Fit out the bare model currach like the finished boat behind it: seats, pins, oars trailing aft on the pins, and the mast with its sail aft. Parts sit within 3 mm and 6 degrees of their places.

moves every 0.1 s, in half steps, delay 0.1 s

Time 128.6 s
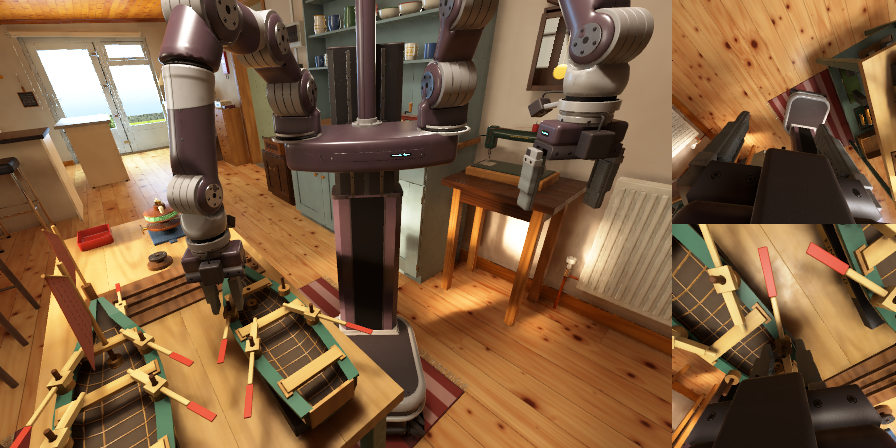C527 R444597359500600499402500481032e452478389 L588555363500600499400500504094e577449410

R481466511500520500500
R461480517500538500500
R440492524500558498500
R420498533500576498500
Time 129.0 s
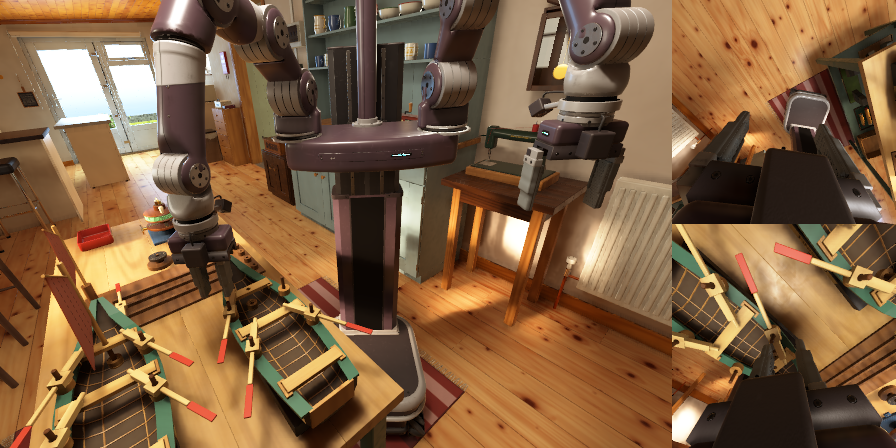C527 R436592363500600499400500508032e447473393 L588555363500600499400500504094e577449410

R403502541500592500500
R395502545502600500500
R393502547502602500500
R393502545502602502500
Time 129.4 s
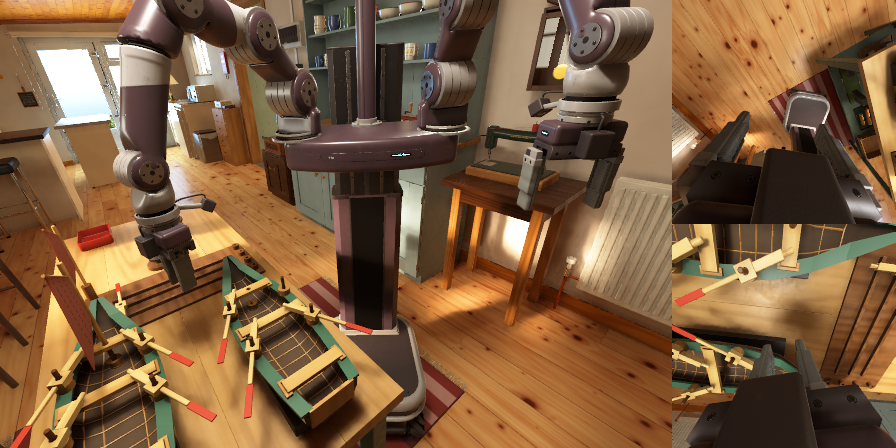C527 R414591371501600499430501572032e433475400 L588555363500600499400500504094e577449410

R393502545502600502500
R393504545500600502500
R393512547500598502500
R393526547502596502500
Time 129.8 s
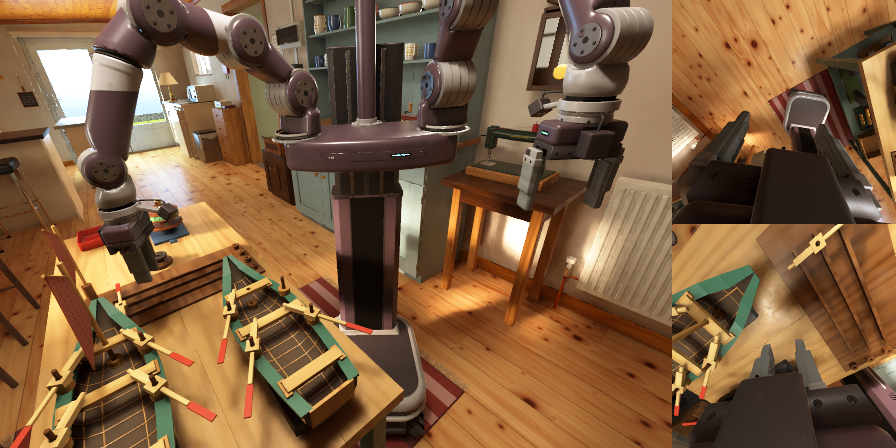C527 R390592380500600499497501600032e420479408 L588555363500600499400500504094e577449410

R391540545502596502500
R395556543502590502500
R403570539500582502500
R422572533500568502500
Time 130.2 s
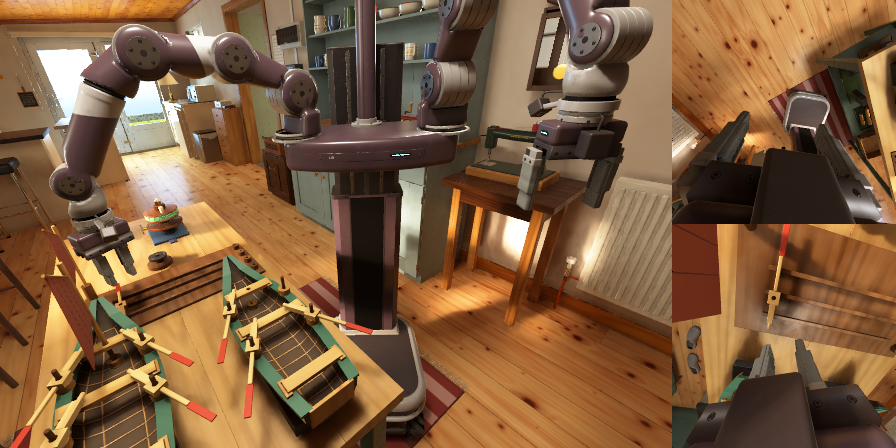C527 R368603389501600500560500580032e407496414 L588555363500600499400500504094e577449410

R442566526500550502500
R465550516500530504500
R483534507500514504500
R496520502
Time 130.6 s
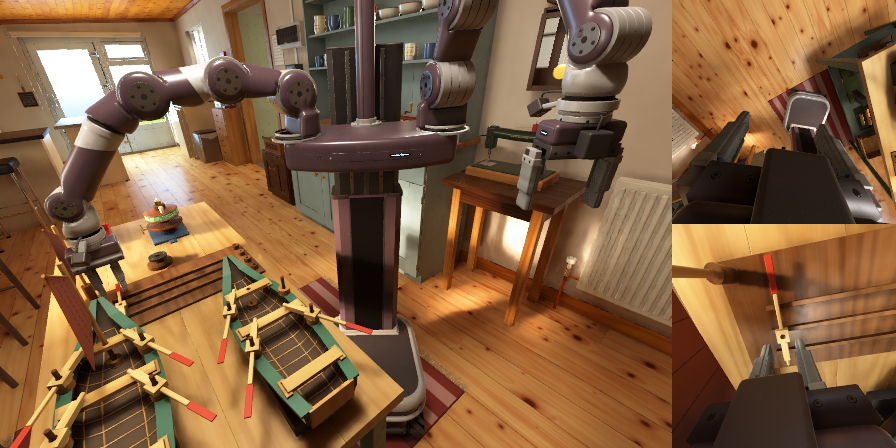C527 R359614393500600500578500562032e403510417 L588555363500600499400500504094e577449410

hold
hold
R502502500500500500500
hold
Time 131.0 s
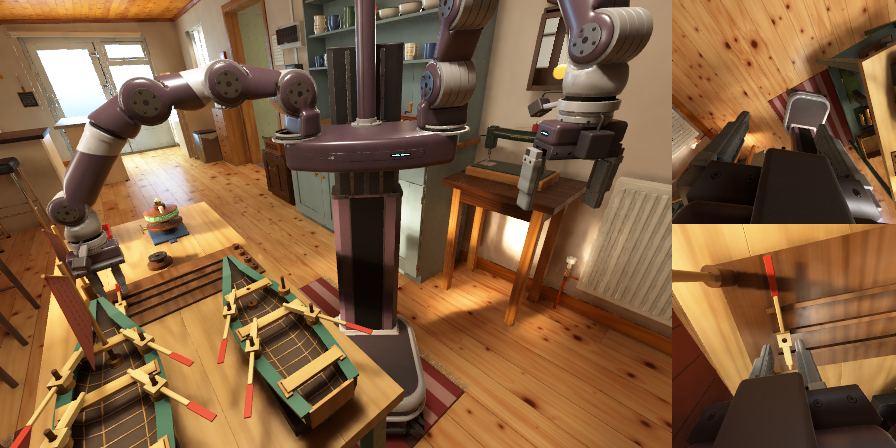C527 R359615393500600500578500562032e403511417 L588555363500600499400500504094e577449410

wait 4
R502500502
hold
hold
R502504500
R504510500
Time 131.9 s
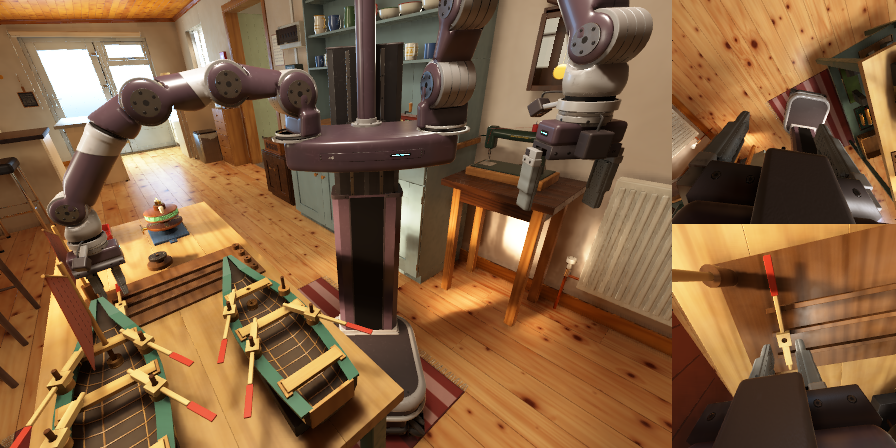C527 R359616393500600500578500562032e403511417 L588555363500600499400500504094e577449410

R502520502
R500528502
R502532502
R502532500500502502500
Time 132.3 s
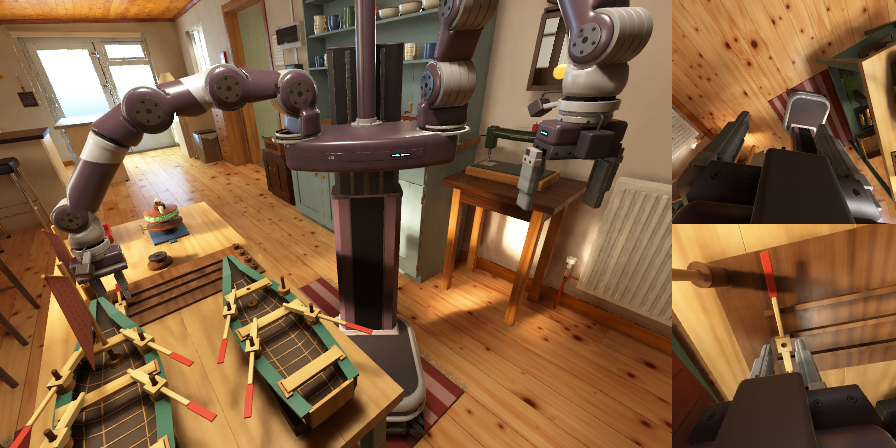C527 R359621393500600500578500562032e403516417 L588555363500600499400500504094e577449410

R502524500
R500514502
R500506502
hold
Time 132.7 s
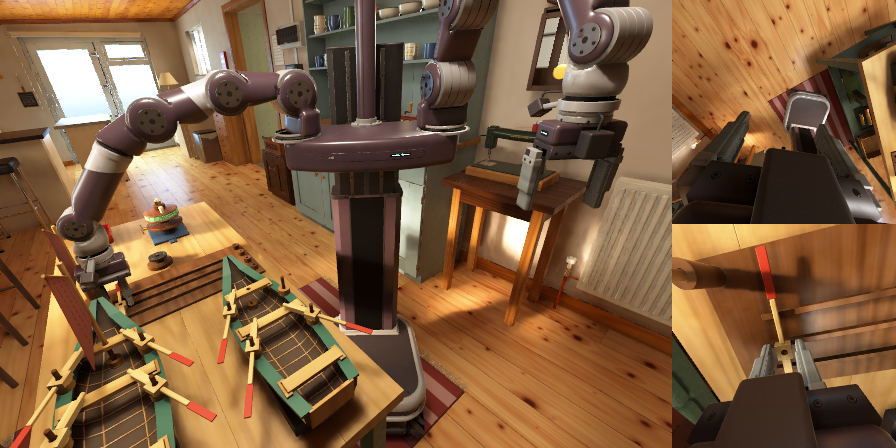C527 R359624393499600500579500561032e403520417 L588555363500600499400500504094e577449410

hold
R502502502500500500483
hold
hold
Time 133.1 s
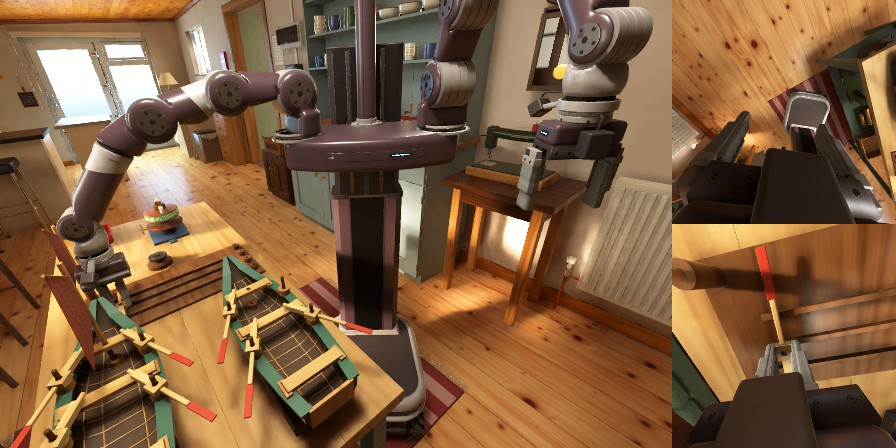C527 R359625393500600500579500561021e403520417 L588555363500600499400500504094e577449410

hold
R502500500500500500492
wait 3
R502494502
R502484502500498500500
R508468501500492500500
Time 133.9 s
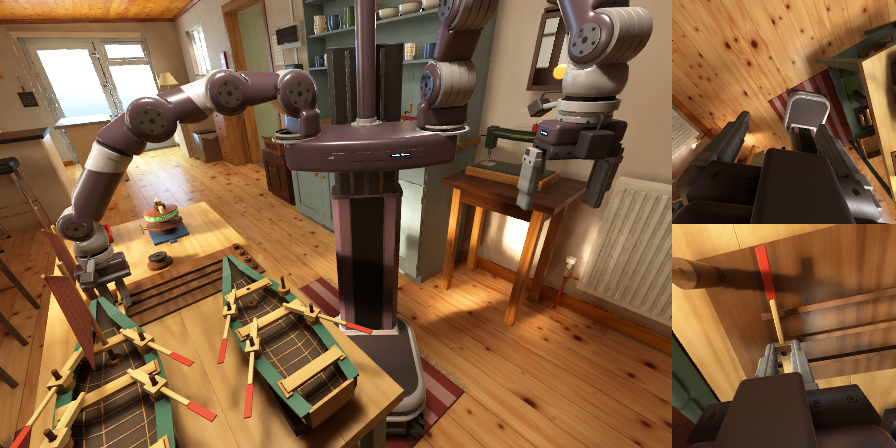C527 R359623393499600500579500562021e403518417 L588555363500600499400500504094e577449410

R518456499500486500500
R536442496500472500500
R555436494500456500500
R575432491500438498500
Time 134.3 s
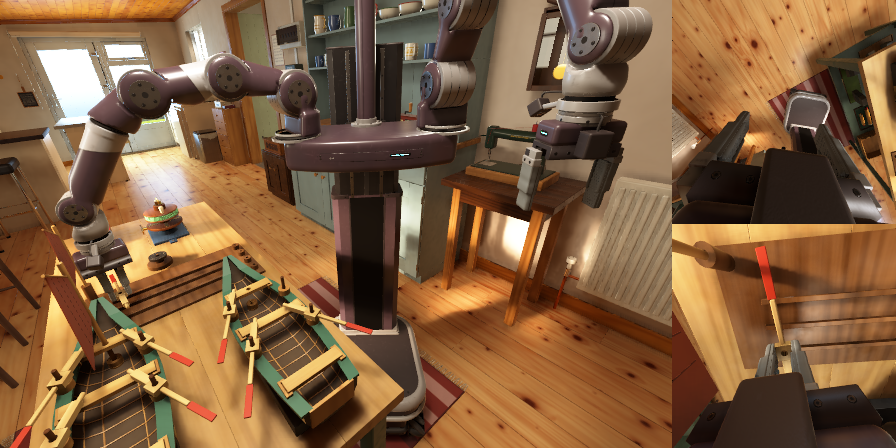C527 R366611392498600500564501577021e406502415 L588555363500600499400500504094e577449410

R591432488500424498500
R601432487500416498500
R607432485500410498500
R607436485502408496500
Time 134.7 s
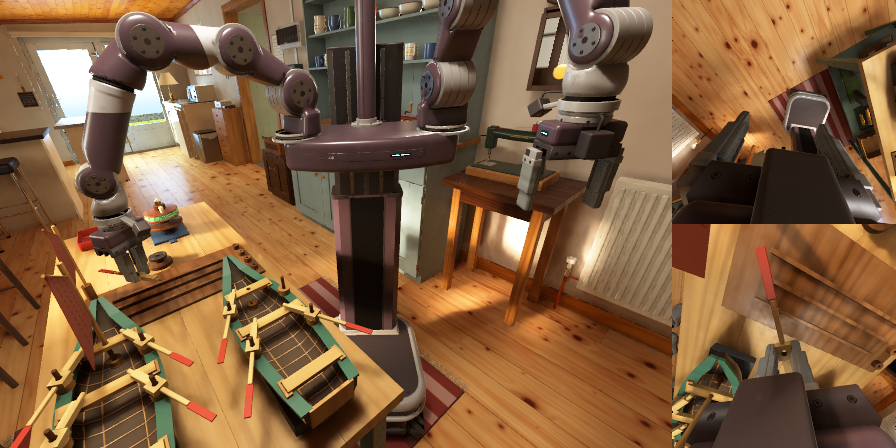C527 R386597389498600499509501600021e417481412 L588555363500600499400500504094e577449410

R605444487502406496500
R605458487500402498500
R607472485500400498500
R607488485500400498500
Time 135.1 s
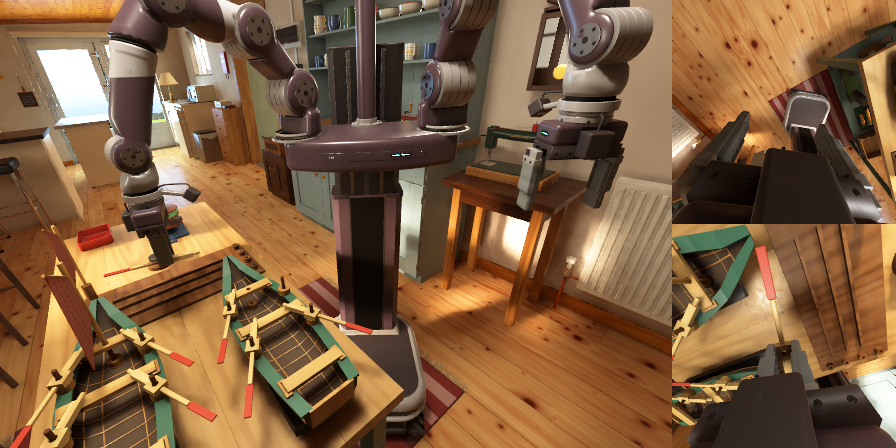C527 R409587386499600499442500581021e431468409 L588555363500600499400500504094e577449410

R605498485500398498500
R603500485500396498500
R603502487500396498500
R605502487500392498500
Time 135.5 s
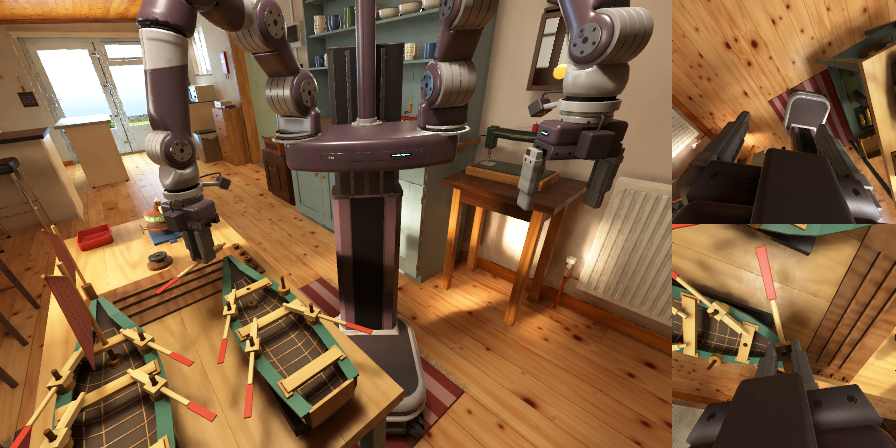C527 R431586382500600500402500519021e444465405 L588555363500600499400500504094e577449410

R605502485500390498500
R603502485500390498500
R601502485498392498500
R589504488498402498500
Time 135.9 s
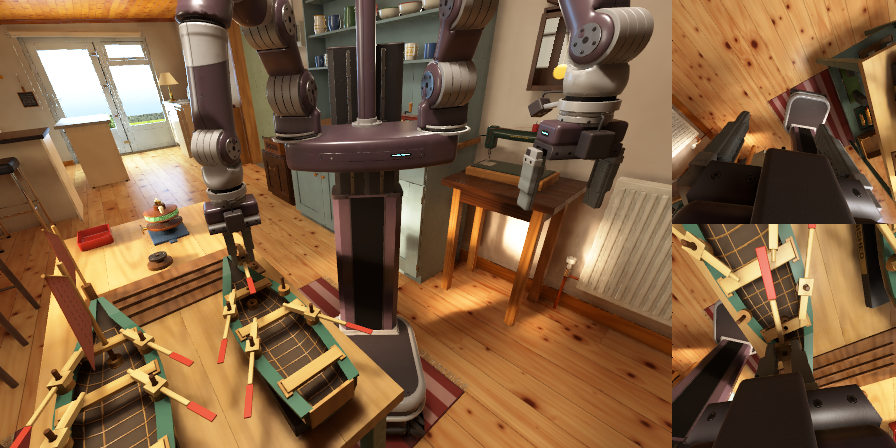C527 R453586379500600500418500442021e458464400 L588555363500600499400500504094e577449410

R575508489500418498500
R557516492500438500500
R540524495498458500500
R520524497498476498500
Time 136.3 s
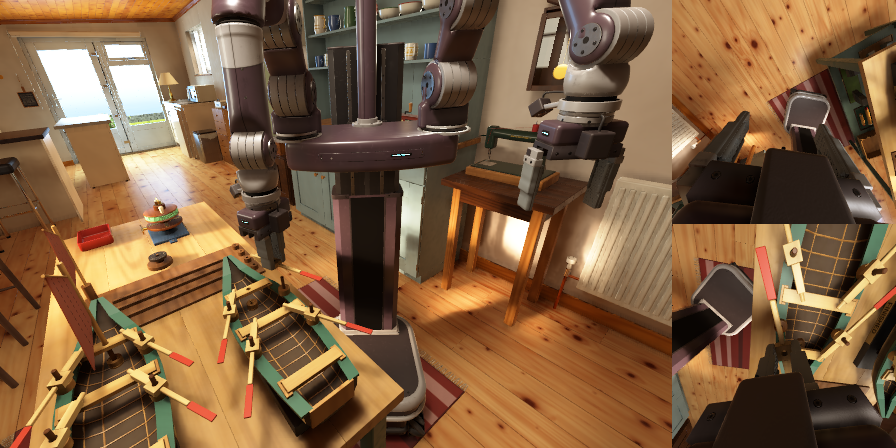C527 R466589377500600499454499411021e468466397 L588555363500600499400500504094e577449410

R506520500
R500512500
hold
R500502502
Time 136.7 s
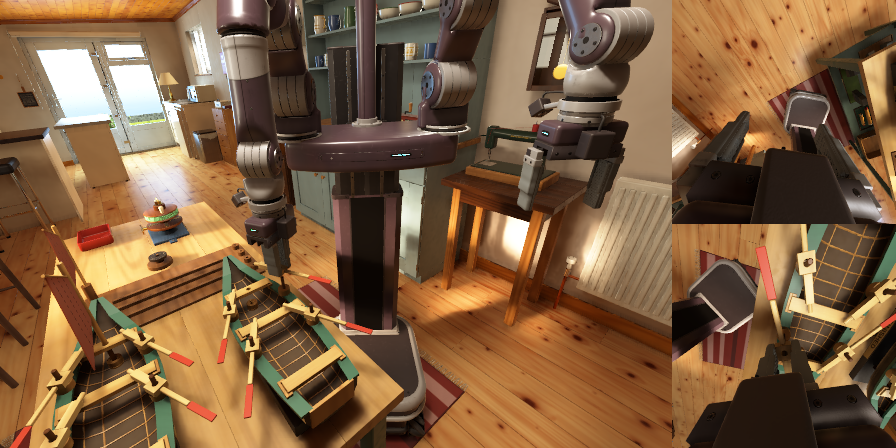C527 R467592377501600499458500409021e468468396 L588555363500600499400500504094e577449410

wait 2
R500502502
hold
R500504504
R498504504
Re501492488
hold
R500502500
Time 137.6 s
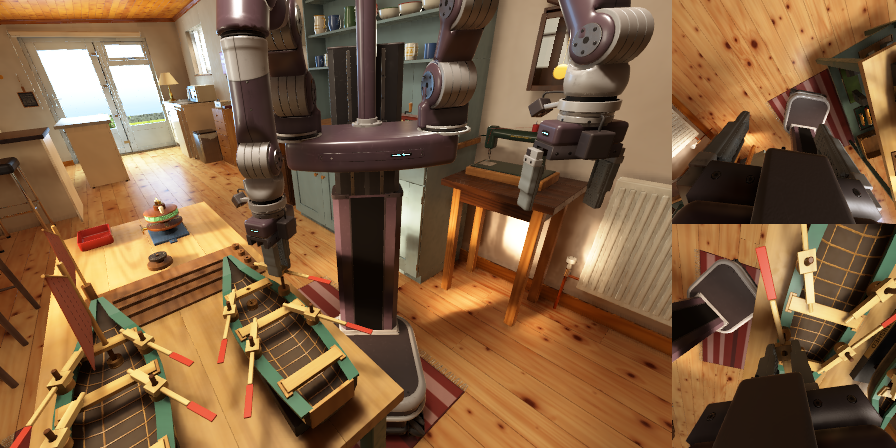C527 R467592377501600499457500409021e467468395 L588555363500600499400500504094e577449410

hold
R502510502
R502516502
hold
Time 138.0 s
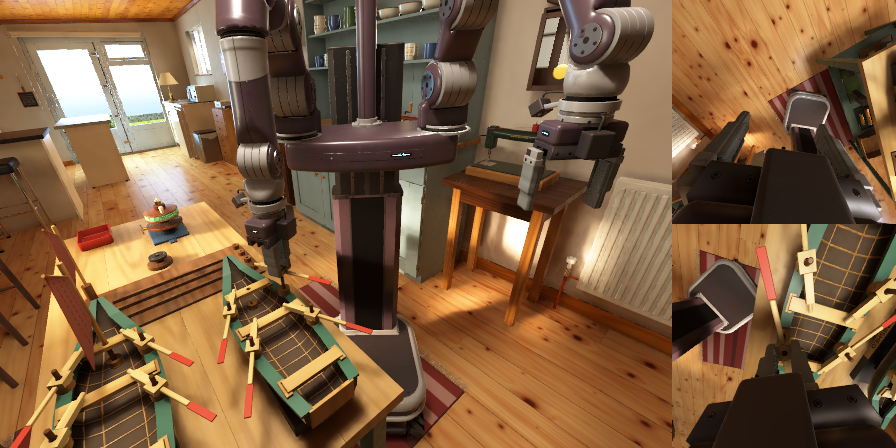C527 R467593377501600499457500409021e468470394 L588555363500600499400500504094e577449410

R500504500
hold
R500502502500502500500
hold
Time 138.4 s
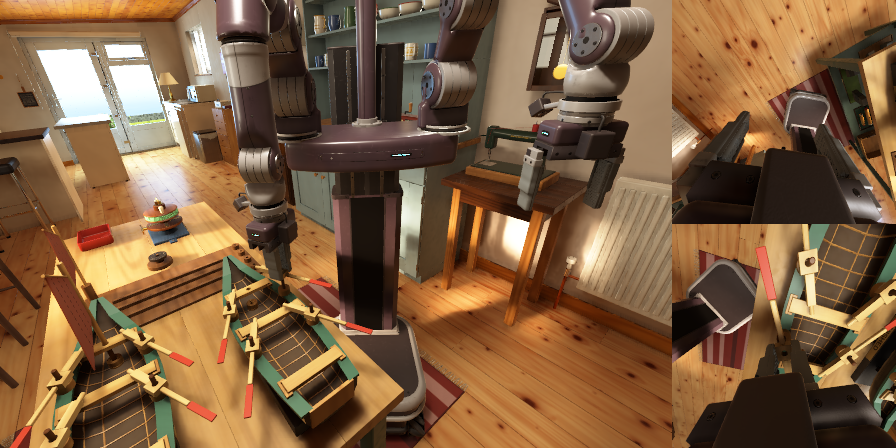C527 R467594377501600499457500410021e468470394 L588555363500600499400500504094e577449410

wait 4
R500502502
R502504502
R502508502
R500512500
R498520500
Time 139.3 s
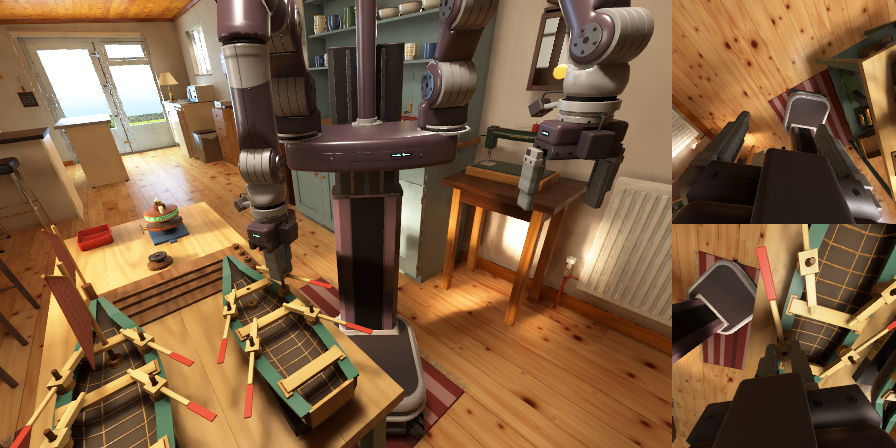C527 R467595377501600500457500410021e468471393 L588555363500600499400500504094e577449410

R498524502
R500526502
R502526502
R500520502
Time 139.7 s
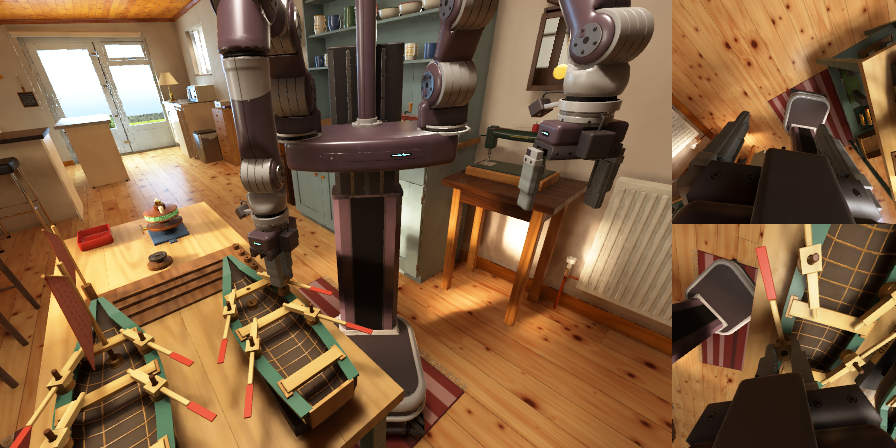C527 R467600377501600500457500410021e468476391 L588555363500600499400500504094e577449410

R500514502
hold
hold
hold
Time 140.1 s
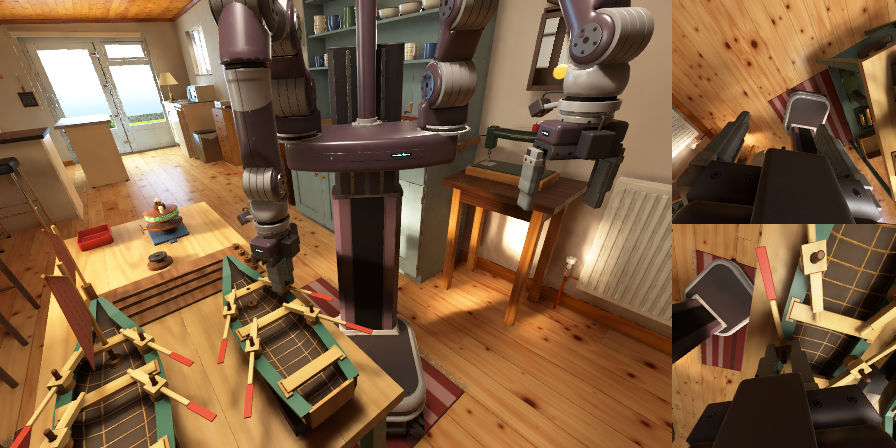C527 R467602377501600499457500410021e468477390 L588555363500600499400500504094e577449410

R500502502500500500511
hold
hold
hold
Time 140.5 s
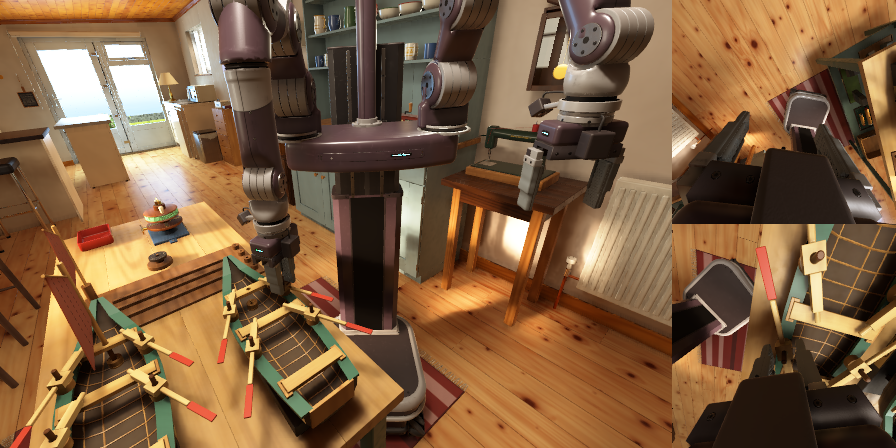C527 R467602377500600500457500410032e468477390 L588555363500600499400500504094e577449410

R500486502
R500458502e501452514 Le500498504
R500440502
R500434504
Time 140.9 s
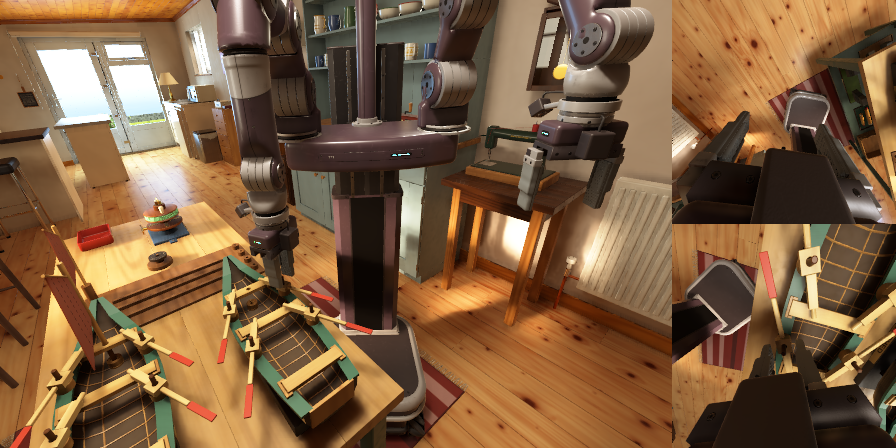C527 R467594377500600499457500410032e468470392 L588555363500600499400500504094e577449410

R500448502
R500476502
hold
hold
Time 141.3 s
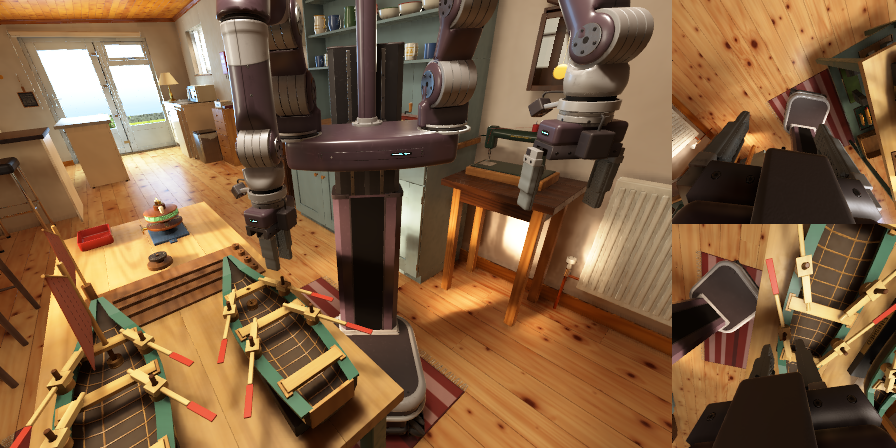C527 R467587377500600499457500410032e468464397 L588555363500600499400500504094e577449410

hold
hold
B499498504
B494493514
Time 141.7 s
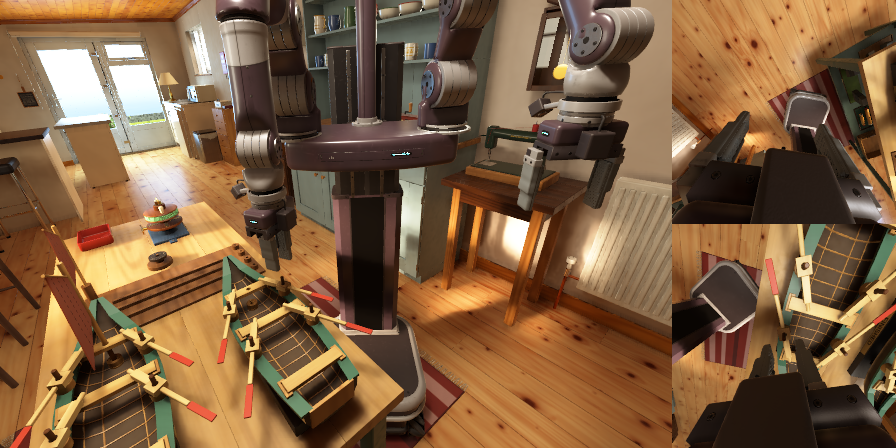C527 R468587377500600500457500410032e468464396 L589555363500600499400500504094e577449410

B488485529
B482477544
B478471556
B474466565
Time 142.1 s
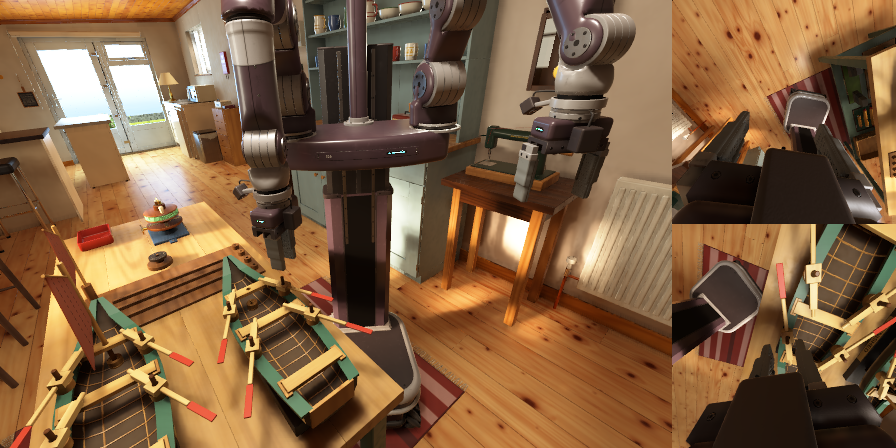C527 R470587378500600500468500405032e468464398 L592555379500600499400500492094e575449425

B472463570
B472462572
B474464569
B476467563
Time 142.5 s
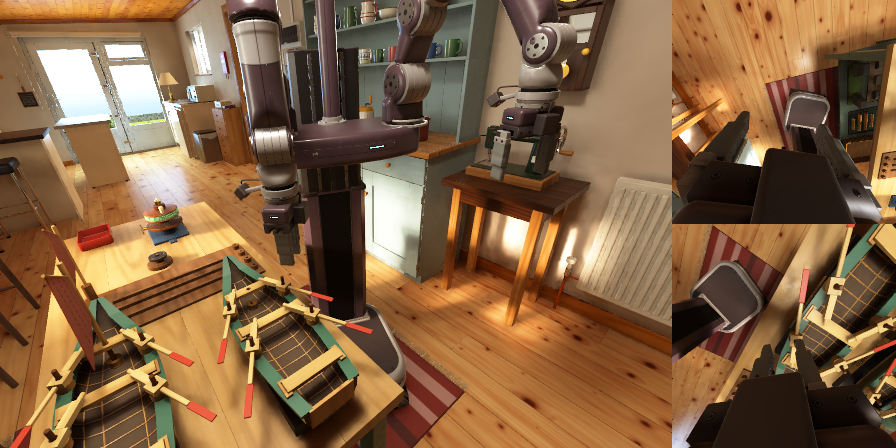C527 R474587382501600500489500401032e468464400 L593555408500600499404500471094e567449449

B479472554
B484478542
B489486527
hold
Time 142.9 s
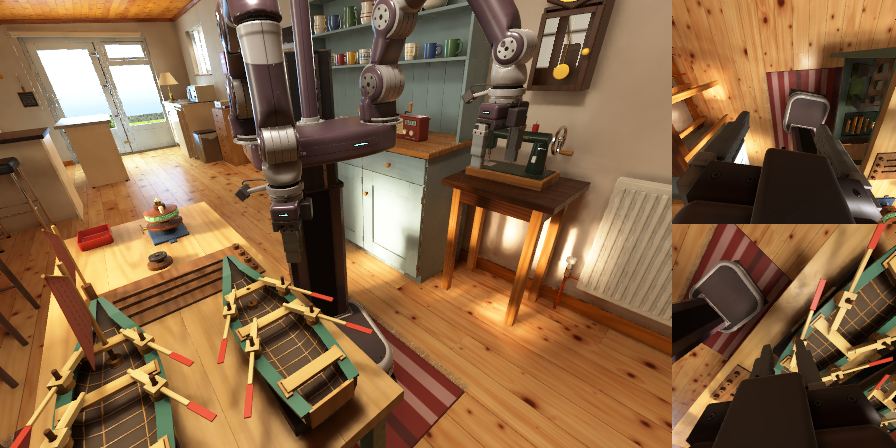C527 R475587384501600500502500400032e468464401 L589555425501600499409500459094e559449462

hold
hold
hold
hold
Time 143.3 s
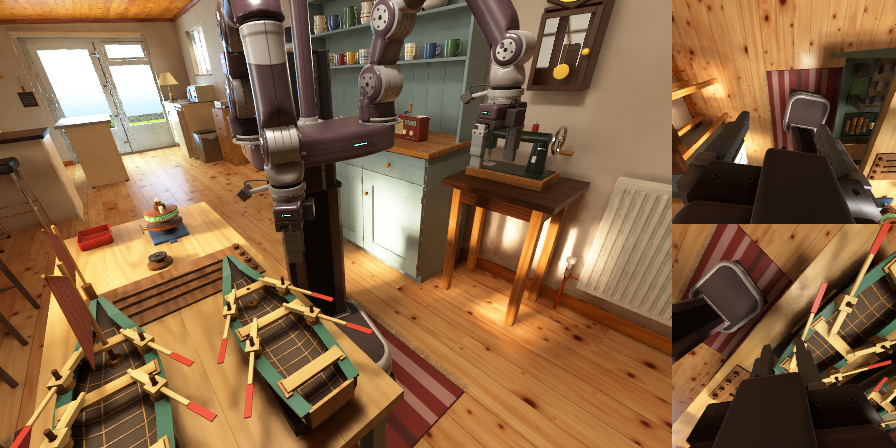C527 R476587383500600500502500400032e468464401 L591555425500600500409500459094e559449462

hold
hold
hold
hold
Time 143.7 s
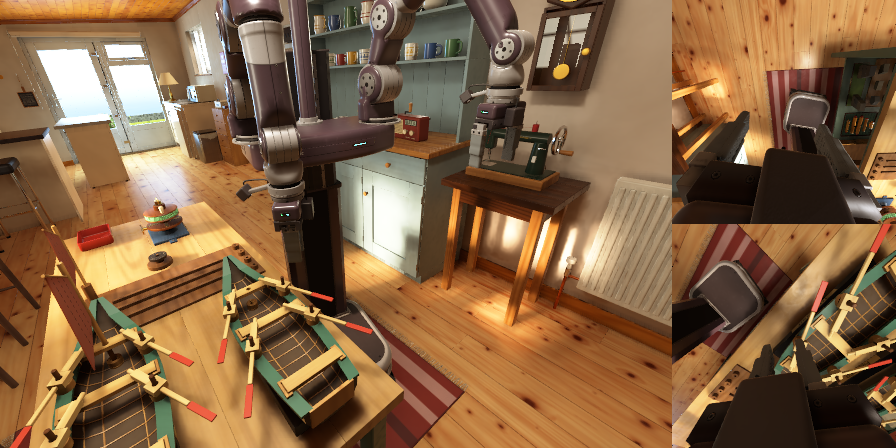C527 R476587384501600500502500400032e468464401 L590555426500600499409500459094e559449462

R490492503500502500500
R474480506500506500497
R449462511500512500500
R427444513500516500500
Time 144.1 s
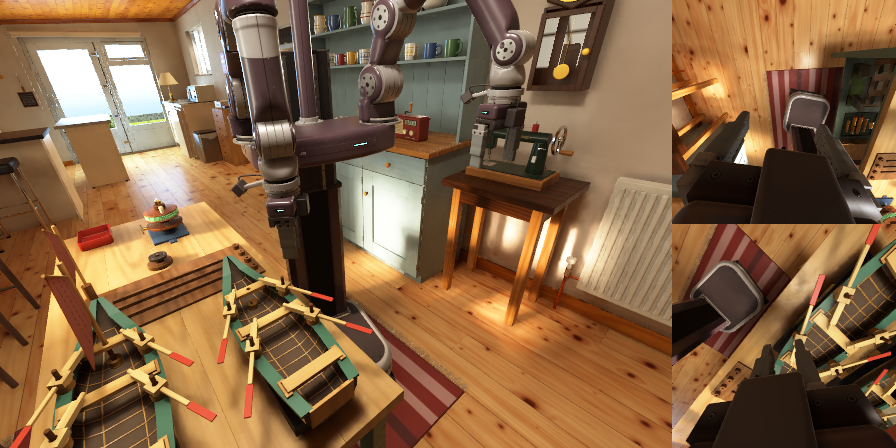C527 R470582384501600500497500400029e463459404 L590555425500600500409500459094e559449463

R405432518500522500500
R388430518502530502500
R382438520502534502500
R380450520502536502500
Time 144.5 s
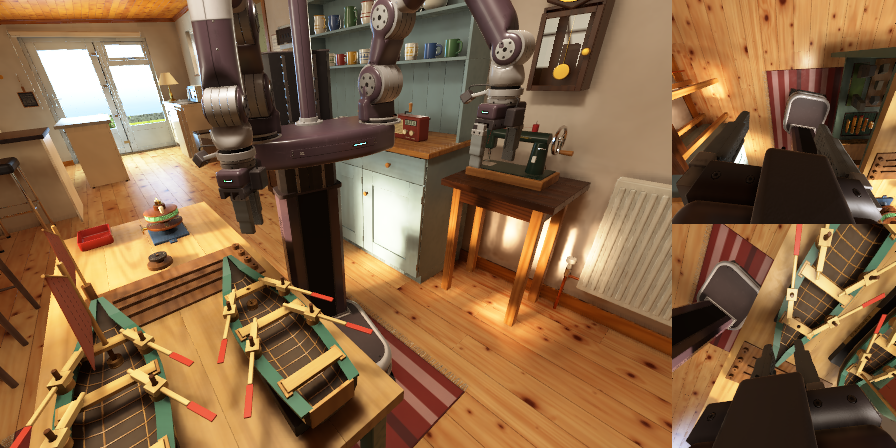C527 R448568387501600500477500403029e446447415 L590555426500600499409500459094e559449462

R380468520502536502500
R380484520502536502500
R378496520502536504500
R378500520502534504500
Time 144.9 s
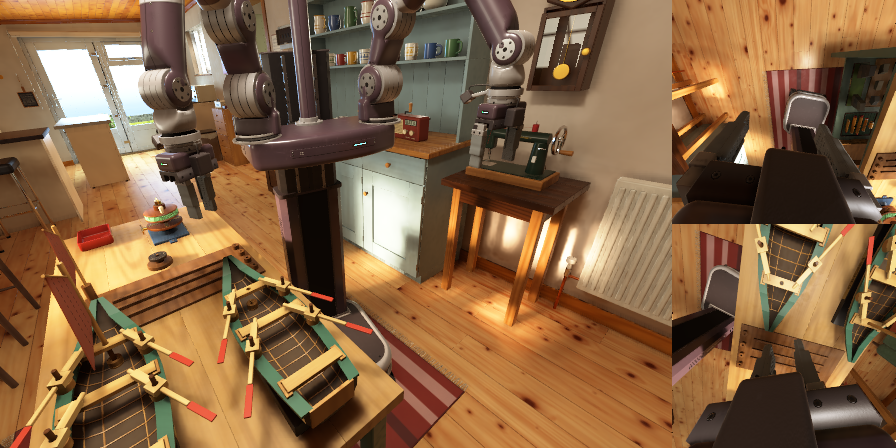C527 R422563391501600500452501412029e433445421 L590555425500600499409500459094e559449462

R378502520502532504500
R378502520502530502500
R379502518502526502500
R379502518500522504500
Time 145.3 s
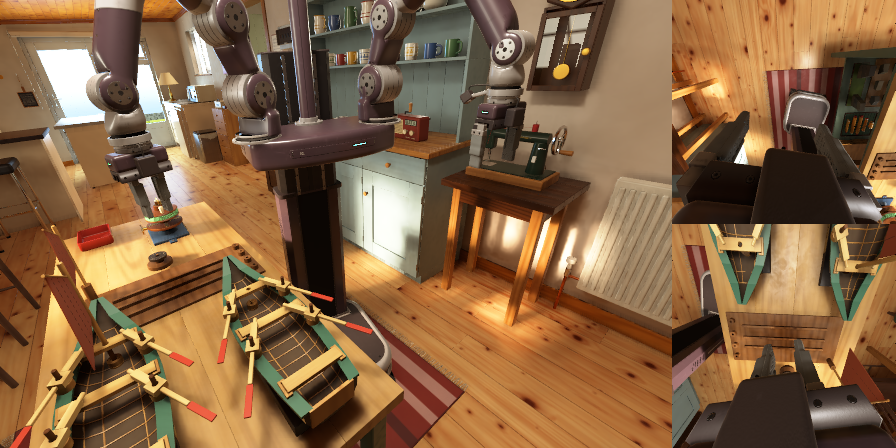C527 R396563394502600501434501425029e419448423 L590555425500600499409500459094e559449462

R378502520500520504500
R378502520502516504500
R378502520502514504500
R378502520502512504500
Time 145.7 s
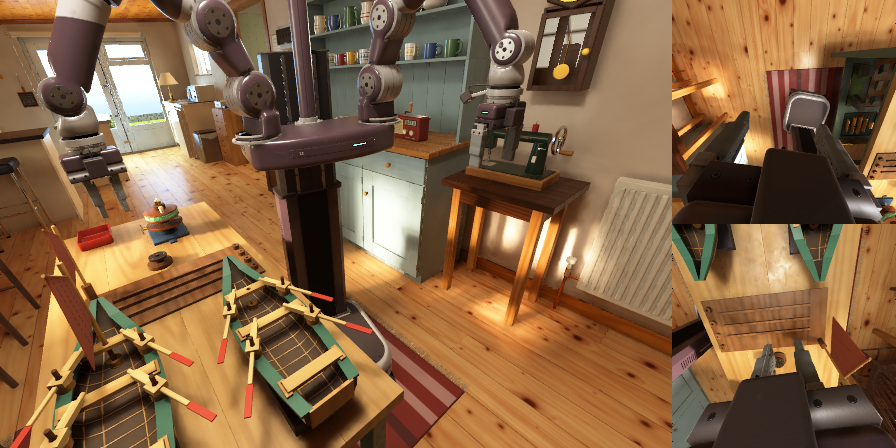C527 R370563398501600501425501433029e406453425 L590555425500600499409500459094e559449462

R378502520500508502500
R380502520500506502500
R386502518
R397502517
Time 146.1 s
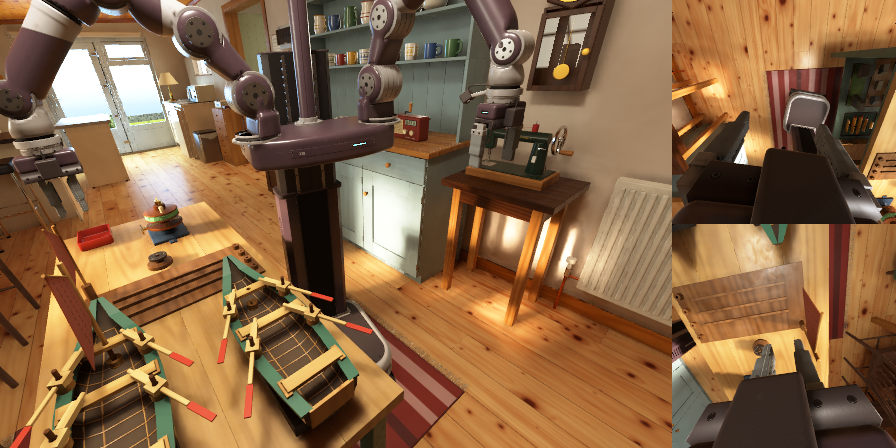C527 R345563401501600501422501437029e392462427 L590555425500600499409500459094e559449462

R419502513502502504500
R443502510
R470506506500500502500
R488512503
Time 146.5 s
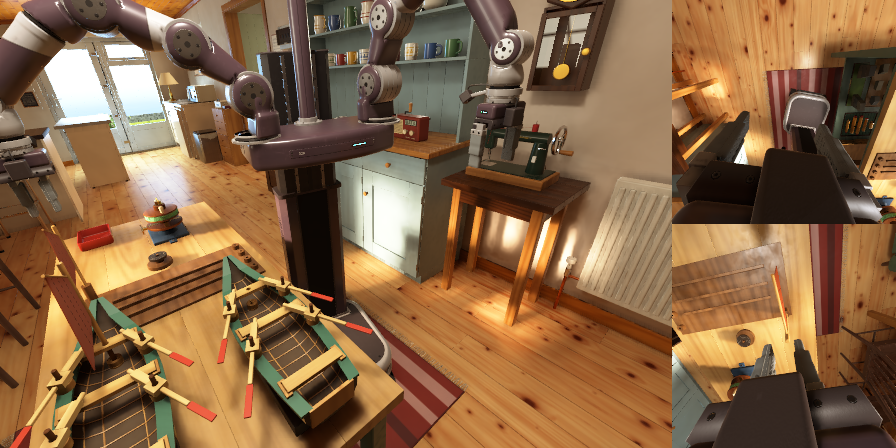C527 R332563403500600501422501438029e386469427 L590555425500600499409500459094e559449462

R498510502
R500506502
hold
hold
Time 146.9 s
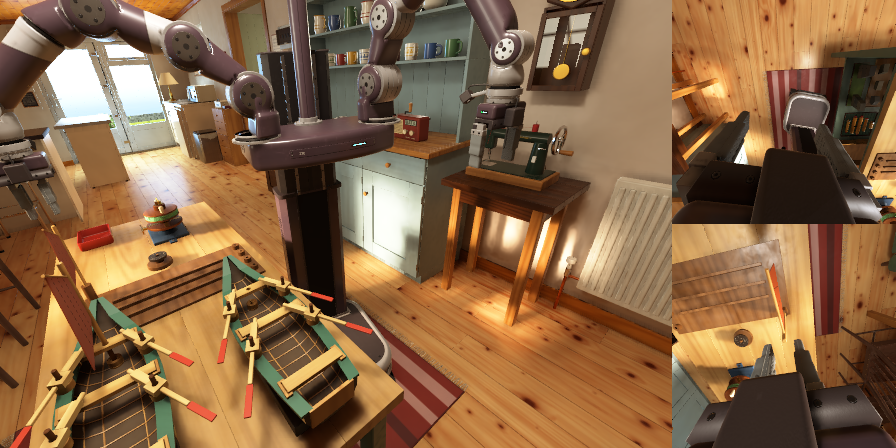C527 R332565403499600501422500438029e385471427 L590555425500600499409500459094e559449462

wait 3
R504500500
hold
R504500502
hold
hold
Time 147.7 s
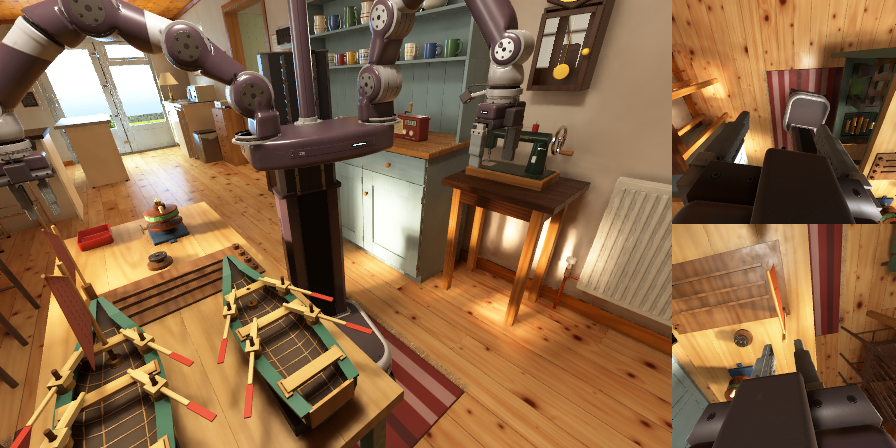C527 R332564403499600501422500438029e385470427 L590555425500600499409500459094e559449462

R500506502
R498514502
R498526502
R500538502
